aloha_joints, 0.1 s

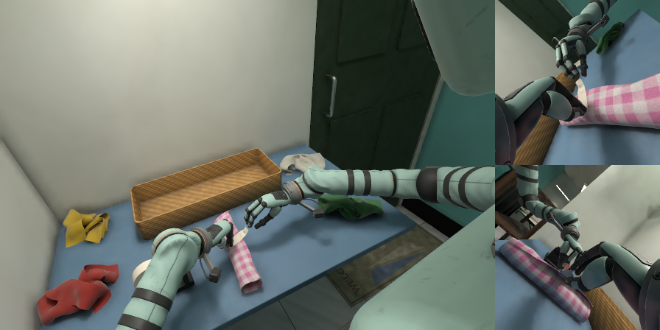R joints 50 39 -50 93 137 -37 -66, 491 30 860, 8 69 -72, 9 71 70, 14, tips 13 26 104, 17 52 105, 3 52 106. L joints 34 45 -29 111 82 -56 -3, 496 102 829, 17 -29 -94, -47 81 -34, 0, tips 8 -37 103, 15 -37 103, 3 -42 106. Torso joints 197. Base. Camera 64 246 1370, 74 -37 -56, -49 -87 -8
[0.594, 0.792, -0.507, 1.938, 1.432, -0.982, -0.049, 0.00, 0.008, -0.037, 0.103, 0.015, -0.037, 0.103, 0.003, -0.042, 0.106, 0.880, 0.682, -0.869, 1.620, 2.386, -0.637, -1.145, 0.17, 0.013, 0.026, 0.104, 0.017, 0.052, 0.105, 0.003, 0.052, 0.106, 0.197, 0.000, 0.000, 0.000]

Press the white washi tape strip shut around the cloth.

[0.595, 0.794, -0.507, 1.941, 1.432, -0.984, -0.044, 0.00, 0.014, -0.051, 0.098, 0.017, -0.029, 0.100, 0.004, -0.037, 0.103, 0.899, 0.675, -0.897, 1.613, 2.395, -0.610, -1.162, 0.07, 0.013, 0.030, 0.104, 0.017, 0.048, 0.105, 0.003, 0.046, 0.106, 0.197, 0.000, 0.000, 0.000]
